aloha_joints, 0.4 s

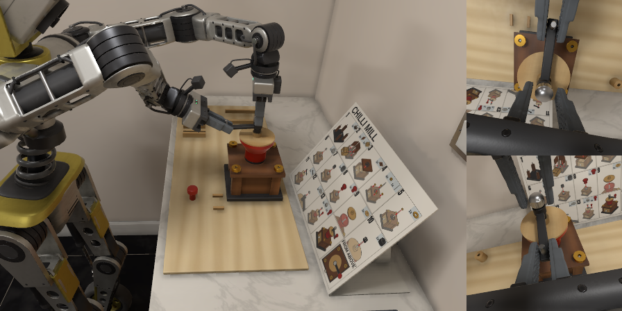R joints 119 -13 -120 102 -132 72 125, 469 125 209, 87 15 -47, 17 -99 0, 15. L joints 101 22 -91 65 -82 97 -134, 549 137 240, 0 1 -100, -5 100 1, 34. Torso joints 480. Camera 531 -693 706, -4 81 -58, 99 9 6
[1.769, 0.391, -1.587, 1.141, -1.435, 1.701, -2.337, 0.31, 2.070, -0.235, -2.098, 1.785, -2.299, 1.261, 2.179, 0.14, 0.480]

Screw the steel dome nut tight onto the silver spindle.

[1.785, 0.385, -1.611, 1.130, -1.412, 1.697, -1.518, 0.31, 2.070, -0.235, -2.098, 1.785, -2.299, 1.261, 2.179, 0.14, 0.480]
